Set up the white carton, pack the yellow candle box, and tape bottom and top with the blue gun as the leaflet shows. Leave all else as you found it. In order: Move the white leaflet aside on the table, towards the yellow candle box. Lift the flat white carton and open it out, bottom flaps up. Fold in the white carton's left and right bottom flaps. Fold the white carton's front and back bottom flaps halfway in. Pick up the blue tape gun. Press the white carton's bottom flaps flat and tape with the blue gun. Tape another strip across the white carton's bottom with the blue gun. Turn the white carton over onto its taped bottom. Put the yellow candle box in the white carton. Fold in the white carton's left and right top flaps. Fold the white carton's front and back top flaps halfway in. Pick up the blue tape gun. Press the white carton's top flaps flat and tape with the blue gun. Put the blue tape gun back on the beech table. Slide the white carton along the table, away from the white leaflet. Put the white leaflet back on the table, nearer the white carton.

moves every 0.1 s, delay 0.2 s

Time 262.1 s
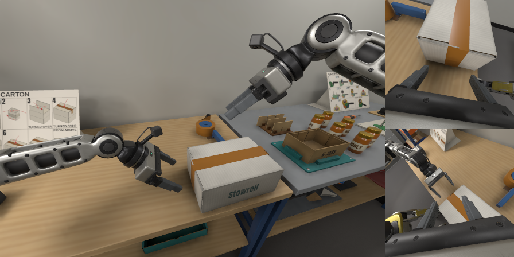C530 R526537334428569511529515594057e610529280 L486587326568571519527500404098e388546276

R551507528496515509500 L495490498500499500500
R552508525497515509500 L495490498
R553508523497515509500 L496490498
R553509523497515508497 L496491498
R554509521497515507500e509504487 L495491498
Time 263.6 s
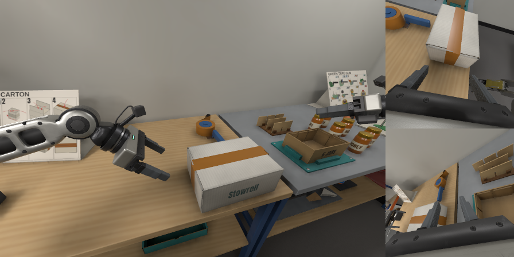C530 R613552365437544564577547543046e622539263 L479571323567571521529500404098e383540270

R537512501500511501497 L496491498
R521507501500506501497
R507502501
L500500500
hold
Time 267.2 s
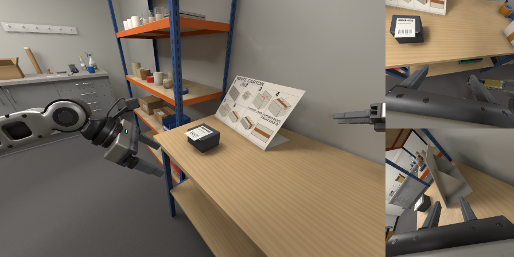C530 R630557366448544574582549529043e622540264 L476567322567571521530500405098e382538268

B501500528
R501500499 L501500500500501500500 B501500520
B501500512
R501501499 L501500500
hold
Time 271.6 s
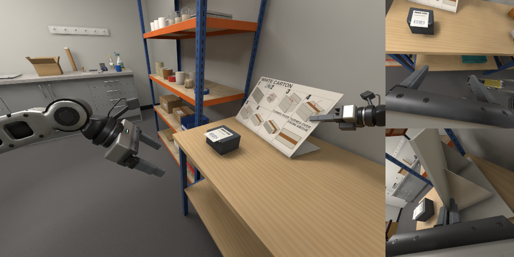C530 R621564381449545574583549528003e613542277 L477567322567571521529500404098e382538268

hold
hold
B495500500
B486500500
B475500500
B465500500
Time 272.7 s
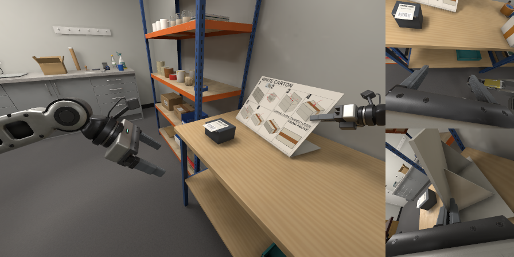C530 R621564381449545574583548528003e613542280 L477567322567571521529500404098e382538271

B433500500
B433500500
B434500500
B437500500
B441500500
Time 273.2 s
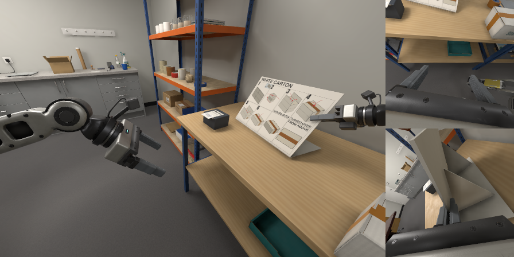C530 R621564381449544574583549528003e613542277 L477567322567571521529500404098e382538268

B448500501
B455500501
B463500500
R500500501 B472500500
B483500500
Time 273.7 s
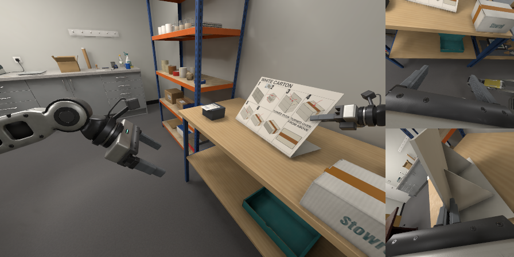C530 R621564381449544574583549528003e613542277 L477567322567571521529500404098e382538268

B493500500
hold
hold
hold
hold
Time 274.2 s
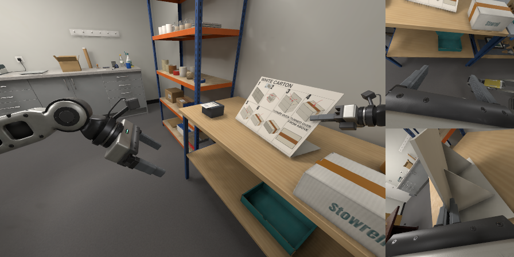C530 R621564381449543574583549528003e613542277 L477567322567571521529500404098e382538268

R498499497
R494499494
R486498487501499500500
R478498482501498500500
R471498476501497500500
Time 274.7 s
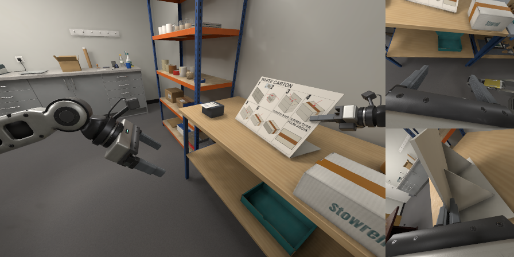C530 R619564379450544575583548527003e615543274 L477567322567571521529500404098e382538268

R466499474501496501500
R464499472
R464498473501497501500
R468498476
R473499480501497500500
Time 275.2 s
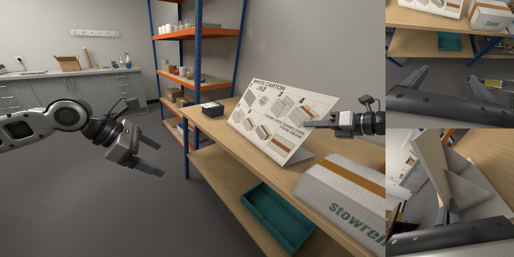C530 R603564366448544573582548530003e625543255 L477567322567571521529500404098e382538268

R481500485
R487500490501498501500
R493503496
R498505499
R500504500
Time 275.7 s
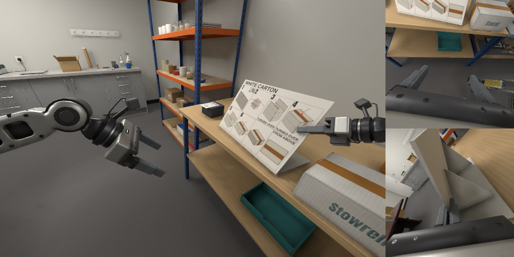C530 R592564357446544572581548532003e628540246 L477567322567571521529500404098e382538268

hold
R500500500499500499500
hold
hold
R500502500499500499517
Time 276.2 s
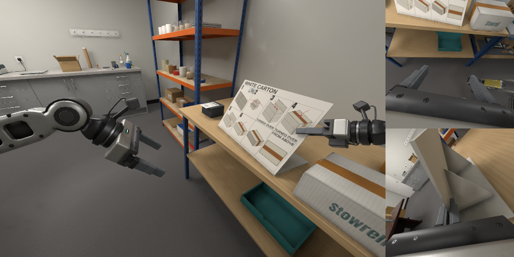C530 R592565357445543572581549532003e628541246 L477567322567571521529500404098e382538268

hold
hold
hold
R500500500500500500520
hold
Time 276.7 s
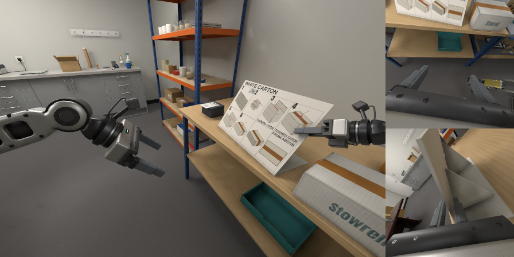C530 R592566357446544572581548532020e628541246 L477567322567571521529500404098e382538268

R502498497
R511491485
R521483471500500500504
R526479465
R524481467
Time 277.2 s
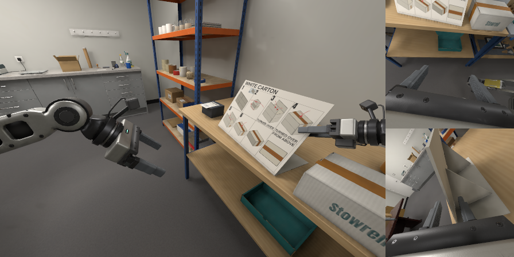C530 R597562351446544572582548532044e630538239 L477567322567571521529500404098e382538268

R515488480
R505496493
R500500500
hold
hold
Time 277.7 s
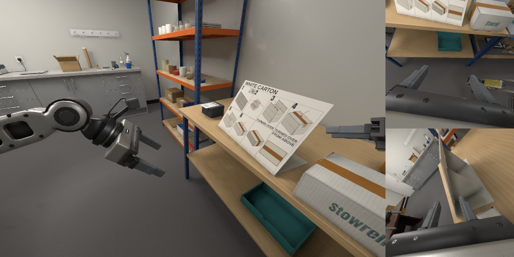C530 R604557342446544572581548532044e630533230 L477567322567571521529500404098e382538268

hold
hold
R500500501
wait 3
R493483496500500500512
R487466493500500500523
R485459491
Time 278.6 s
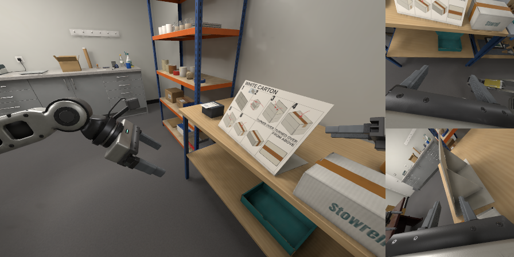C530 R603554341446544572581549532056e630533230 L477567322567571521529500404098e382538268

R485460491500500500512
R485460491
R485460491500499500511
R485460492
R486463493
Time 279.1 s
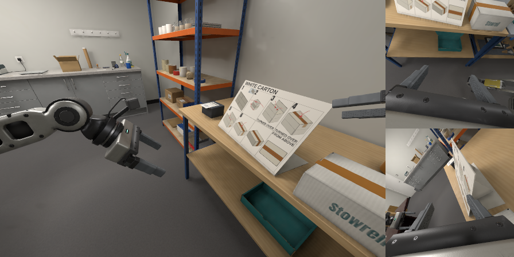C530 R595534337446544572582548532089e630532229 L477567322567571521529500404098e382538268

R491477495
R497492498
hold
hold
hold
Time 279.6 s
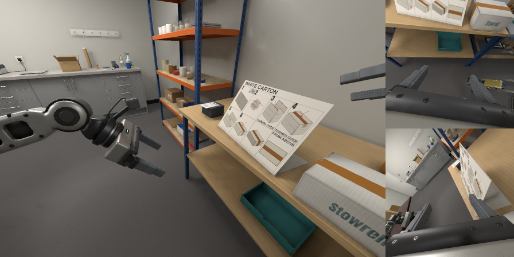C530 R591522334445544571581548532090e630533233 L477567322567571521529500404098e382538268

hold
hold
hold
hold
hold
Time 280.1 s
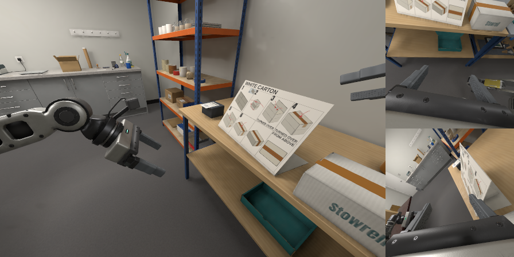C530 R591522334445544571581548533090e630533233 L477567322567571521529500404098e382538268

hold
hold
hold
hold
hold
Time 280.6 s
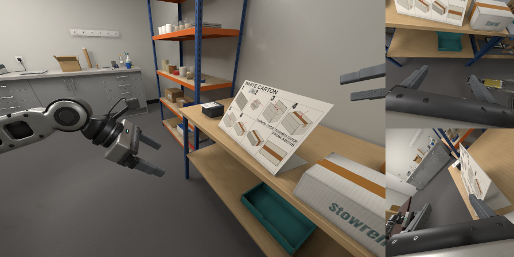C530 R591522334445544571581548533090e630533233 L477567322567571521529500404098e382538268

done
